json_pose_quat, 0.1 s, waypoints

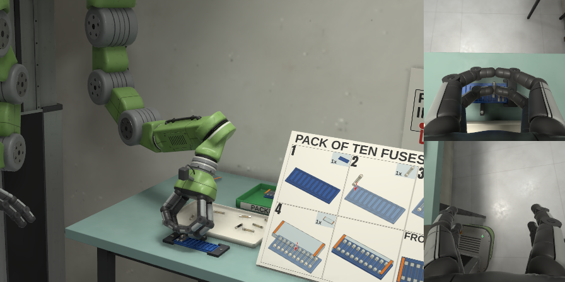R 321 -320 56, 53 20 -82, 15 -98 -13, 126, tips 18 -74 147, 18 74 147, -18 74 147, -18 -74 147. L 546 -12 29, 9 -54 -84, -99 -17 1, 0, tips 18 7 130, 18 -6 130, -18 -8 131, -18 8 130. Base. Camera 1387 -953 590, -61 75 -26, 77 64 4
{"right": {"position": [0.321, -0.320, 0.056], "rotation": [0.087, -0.953, -0.055, -0.285], "gripper": 0.126, "thumb": [0.018, -0.074, 0.147], "index": [0.018, 0.074, 0.147], "middle": [-0.018, 0.074, 0.147], "ring": [-0.018, -0.074, 0.147]}, "left": {"position": [0.546, -0.012, 0.029], "rotation": [0.185, 0.733, -0.618, 0.215], "gripper": 0.000, "thumb": [0.018, 0.007, 0.130], "index": [0.018, -0.006, 0.130], "middle": [-0.018, -0.008, 0.131], "ring": [-0.018, 0.008, 0.130]}, "base": [0.000, 0.000, 0.000]}

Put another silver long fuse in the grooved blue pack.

{"left": {"position": [0.544, -0.006, 0.024], "rotation": [0.186, 0.730, -0.623, 0.212], "gripper": 0.001, "thumb": [0.018, 0.006, 0.129], "index": [0.018, -0.004, 0.128], "middle": [-0.018, -0.005, 0.129], "ring": [-0.018, 0.006, 0.129]}}
